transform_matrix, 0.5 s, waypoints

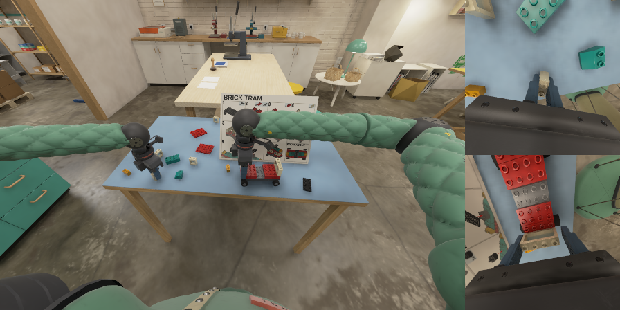R 562 14 70, 0 0 -100, -99 -13 0, 73. L 526 380 19, 0 0 -100, -45 -89 0, 14. Base. Head 6 43. Camera 143 12 538, 72 8 -69, 11 -99 0
right matrix: 0.128 -0.992 -0.002 0.562 -0.992 -0.128 0.003 0.014 -0.003 0.001 -1.000 0.070; gripper: 0.073
left matrix: 0.893 -0.451 -0.003 0.526 -0.451 -0.893 0.000 0.380 -0.003 0.001 -1.000 0.019; gripper: 0.014
base: 0.000 0.000 0.000
head: 0.107 0.751

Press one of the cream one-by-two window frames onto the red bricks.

right matrix: 0.185 -0.983 -0.002 0.574 -0.983 -0.185 0.002 0.027 -0.002 0.002 -1.000 0.146; gripper: 0.033
left matrix: 0.872 -0.489 -0.001 0.530 -0.489 -0.872 -0.001 0.359 0.000 0.002 -1.000 0.100; gripper: 0.000
